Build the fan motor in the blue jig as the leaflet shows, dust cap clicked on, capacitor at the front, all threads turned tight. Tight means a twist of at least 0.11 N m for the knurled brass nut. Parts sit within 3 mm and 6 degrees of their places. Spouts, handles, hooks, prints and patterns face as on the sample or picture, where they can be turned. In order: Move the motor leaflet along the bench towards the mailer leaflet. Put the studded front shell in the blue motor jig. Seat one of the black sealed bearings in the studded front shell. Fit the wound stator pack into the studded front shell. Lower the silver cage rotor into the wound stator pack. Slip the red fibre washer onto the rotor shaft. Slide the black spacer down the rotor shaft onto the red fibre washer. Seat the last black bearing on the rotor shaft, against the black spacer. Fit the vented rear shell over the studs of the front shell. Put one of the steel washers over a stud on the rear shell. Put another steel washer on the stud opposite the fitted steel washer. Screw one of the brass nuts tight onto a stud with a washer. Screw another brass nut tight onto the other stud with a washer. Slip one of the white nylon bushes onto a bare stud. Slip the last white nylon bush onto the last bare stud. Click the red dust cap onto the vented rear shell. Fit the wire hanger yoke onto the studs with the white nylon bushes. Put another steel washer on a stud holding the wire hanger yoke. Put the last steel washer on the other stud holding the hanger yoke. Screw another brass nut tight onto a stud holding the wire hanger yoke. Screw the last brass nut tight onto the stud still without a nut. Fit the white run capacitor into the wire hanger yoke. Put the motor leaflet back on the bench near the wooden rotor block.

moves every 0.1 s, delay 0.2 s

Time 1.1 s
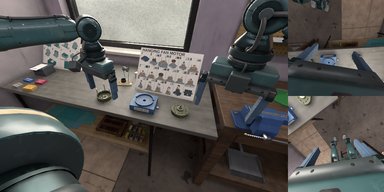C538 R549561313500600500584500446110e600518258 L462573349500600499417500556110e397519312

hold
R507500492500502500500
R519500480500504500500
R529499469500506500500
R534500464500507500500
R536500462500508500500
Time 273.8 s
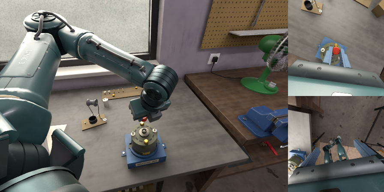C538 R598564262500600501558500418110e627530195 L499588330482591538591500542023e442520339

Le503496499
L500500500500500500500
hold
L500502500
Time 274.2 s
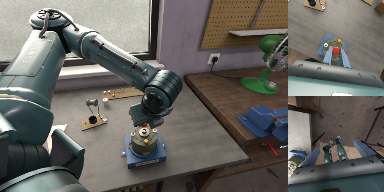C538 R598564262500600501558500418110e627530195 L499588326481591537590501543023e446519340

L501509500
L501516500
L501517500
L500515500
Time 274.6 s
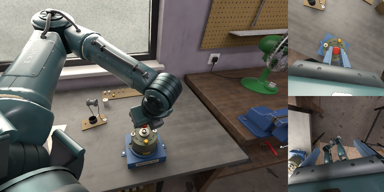C538 R598564262500600501558500418110e627530195 L499591326481591537590501543023e446519340

L500511500
L500508500
L500508500
L500508500
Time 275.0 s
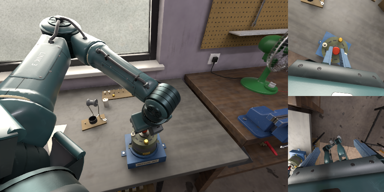C538 R598564262500600501558500418110e627530195 L500596326481591537590501543023e448522341

L500505500
hold
L500501500
hold
L500501500500500500510
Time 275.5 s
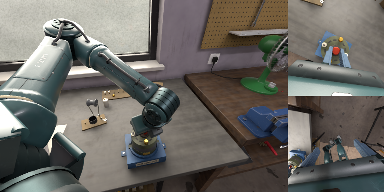C538 R598564262500600501558500418110e627530195 L500599326481591538590501543023e449524342

L500501500500500500507
hold
hold
L500499500
L500493500
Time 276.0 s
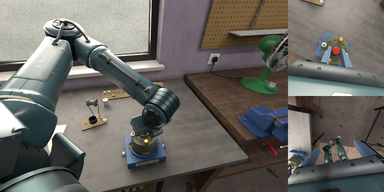C538 R598564262500600501558500418110e627530195 L500599326481591538590501543030e449524341

L500487500499500500500
L500487500495500498500
L500493500491500495500
L500498500487500493500
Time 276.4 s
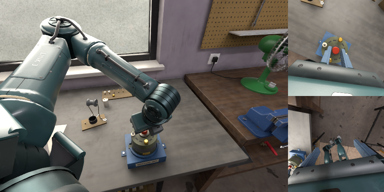C538 R598564262500600501558500418110e627530195 L500595326481591537590501543030e448523341

L500499500484500492500
L501500499483500492500
L501501499484500492500
L500503499487500493500
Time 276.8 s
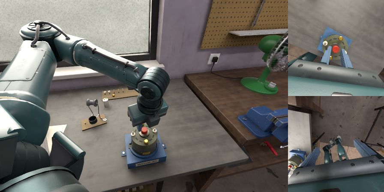C538 R598564262500600501558500418110e627530195 L500594326491598517590500543030e436525340

L500505500490500495500
hold
L500502500498500499500
hold
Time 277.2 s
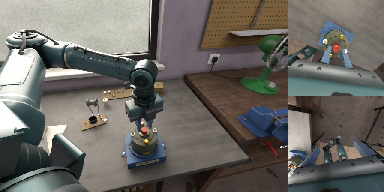C538 R598564262500600501558500418110e627530195 L500596326500600500590500543030e427530337

L500500500500500500471
hold
hold
hold
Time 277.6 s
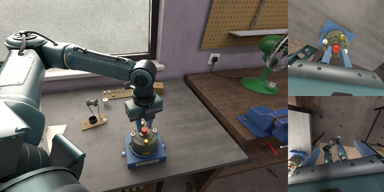C538 R598564262500600501558500418110e627530195 L500596326500600499590500543024e426530337

hold
hold
L500502500
L500505500
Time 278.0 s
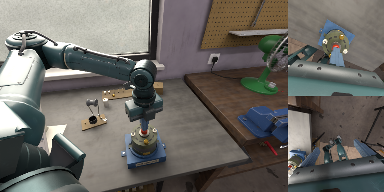C538 R598564262500600501558500418110e627530195 L500596326500600499590500543000e426530337

L500508500
L500509500e501501501
L500512500e503501501
L500515500
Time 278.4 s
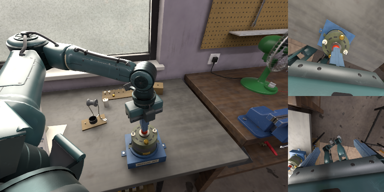C538 R598564262500600501558500418110e627530195 L500597326500600500590500543000e427531338

L500517500499500501500
hold
hold
L500507500
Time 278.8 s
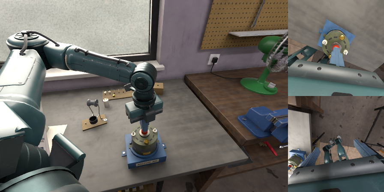C537 R598564262500600501558501418110e627530196 L500597326500600501590499543000e427530338

L498498501
L489489507499503500500
L477483515500506499540
L464486523500509499540
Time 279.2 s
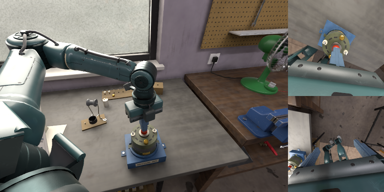C538 R598564262500600501558500418110e627530195 L499596326499600499590501543000e426530337

L456493530500511500540
L453498533500512501540
L453499532500512501540
L452499531500513500535
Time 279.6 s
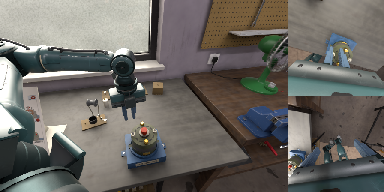C538 R598564262500600501558500418110e627530195 L484592336500600499595500530023e411533330

L452499531501513500500
L452499533501513500500
L453499533500512501500
L452499532500512501500
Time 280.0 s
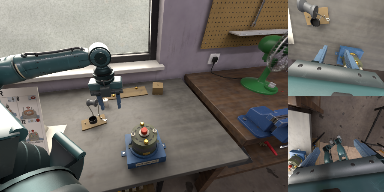C538 R598564262500600501558500418110e627530195 L464591350501600499599499513059e398540318

L454500531501512500500
L460504527501511500500
L469509521500509501500
L483508512500505501500
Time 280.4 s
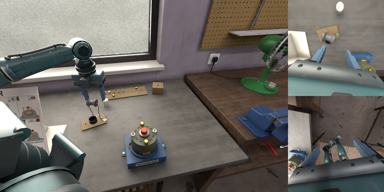C538 R598564262500600501558500418110e627530195 L444591363501600499600499496062e392543311

hold
hold
hold
L500500500
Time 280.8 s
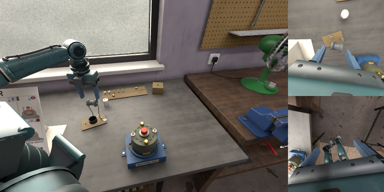C538 R598564262500600501558500418110e627530195 L438593367500600499599500489062e391543309

L500502500
L501509500
L501518500
L501523501
L500523501
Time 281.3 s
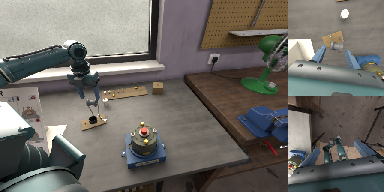C538 R598564262500600501558500418110e627530195 L438595367500600499599500489062e391543310

L500521500
L500517500
L500510500
L500505500
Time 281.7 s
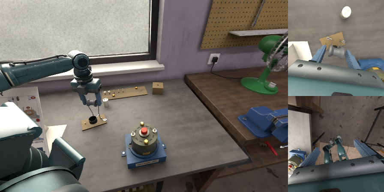C538 R598564262500600501558500418110e627530195 L438604367500600499599500489062e391544310

hold
hold
L500500500500500500460
L500500500500500500460
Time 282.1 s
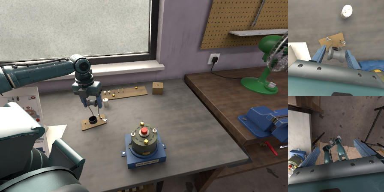C538 R598564262500600501558500418110e627530195 L439607367500600499599500489062e391544310

L500500500500500500460
L500500500500500500490
L500500500500500500490
L500500500500500500490
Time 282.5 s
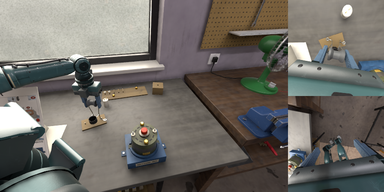C538 R598564262500600501558500418110e627530195 L439607367500600499599500489053e391544310

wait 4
L500493500
L502484498
L512473492501499500500
L522467485500497500500
L531467479500496500500
L536471476500495500500
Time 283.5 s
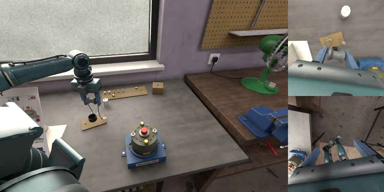C538 R598564262500600501558500418110e627530195 L440601366500600500599500490053e391543309

L538474474500495500500
L539473474499495500500
L539473474499495500500
L539474474499495500500
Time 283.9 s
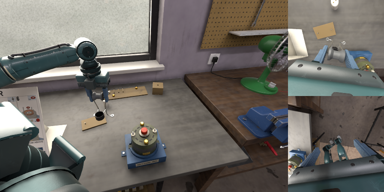C538 R598564262500600501558500418110e627530195 L454588356500600500600500497053e393542313

L539474473500494499500e522484520
L539475473500494499500e524480520
L540478473500495500500
L541481472499495500500
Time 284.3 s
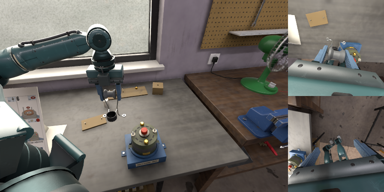C538 R598564262500600501558500418110e627530195 L471577345500600500600500504053e401537322

L542484472499494500500
L542487472500494499500
L537495475500495499500
L529502481500496500500
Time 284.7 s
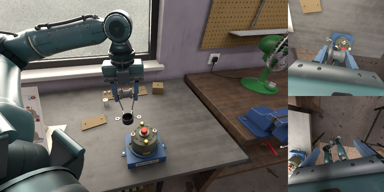C538 R598564262500600501558500418110e627530195 L487569334499600499599501512053e414528331

L517504489e516492506
hold
hold
L499500500
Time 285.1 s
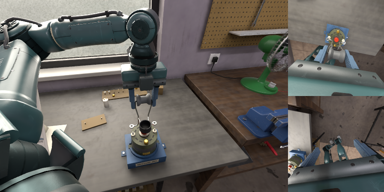C538 R598564262500600501558500418110e627530195 L499568326499600500598501518053e426523336

L500501500
L500508500500499500500
L500515500499499499500
L500515500
